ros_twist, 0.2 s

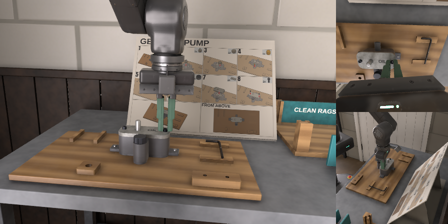R 579 -15 82, 0 0 -100, 34 -94 0, 9. Camera 33 -207 272, 91 31 -27, 33 -94 3

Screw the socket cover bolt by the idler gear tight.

twist: {linear: {x: 0.002, y: 0.000, z: 0.000}, angular: {x: 0.00, y: 0.00, z: -0.10}}
gripper: {position: 0.024}
